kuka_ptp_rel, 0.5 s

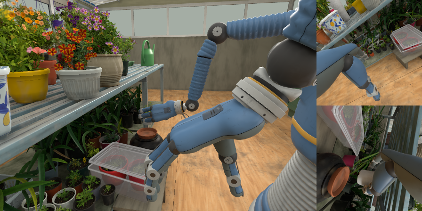R joints 91 13 6 80 -9 63 -77, 865 -431 284, 69 -61 -38, 68 73 6, 71, tips 26 24 198, 37 120 199, 7 123 200, -22 121 193. L joints 130 28 12 128 22 37 -45, 591 299 417, 0 0 -100, -100 0 0, 154, tips 26 17 196, 37 -167 198, 7 -168 200, -22 -169 194. Torso joints 54. Camera 620 641 712, 16 -94 -30, -99 -16 -1

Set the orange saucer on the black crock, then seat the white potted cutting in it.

R: PTP_REL {A1 -8.42, A2 0.74, A3 0.50, A4 -12.29, A5 -2.14, A6 -3.66, A7 3.61}
R: GRIP(56.9)
